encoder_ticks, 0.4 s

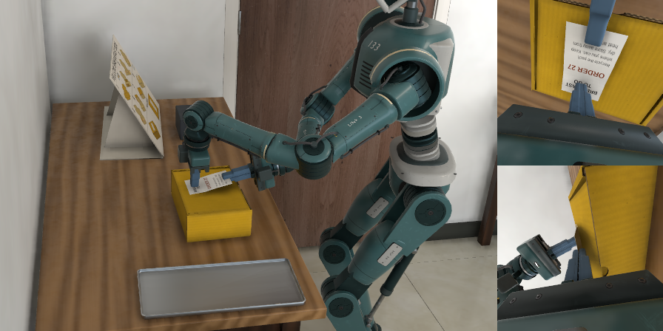R joints 41 -16 -84 69 -38 -65 -5, 485 237 99, 93 31 -21, -20 -6 -98, 0. L joints 59 38 -51 72 -110 91 -137, 567 264 95, 6 -19 -98, -31 93 -20, 0. Torso joints 404. Base. Camera 364 1872 976, 4 -89 -46, -100 -6 4
2511,1863,1088,2834,1619,1307,1988,0,2720,2481,1470,2873,795,3087,488,0,404,0,0,2048

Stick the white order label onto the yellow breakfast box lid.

2512,1863,1088,2830,1619,1309,1990,0,2710,2479,1466,2866,791,3071,482,0,404,0,0,2048
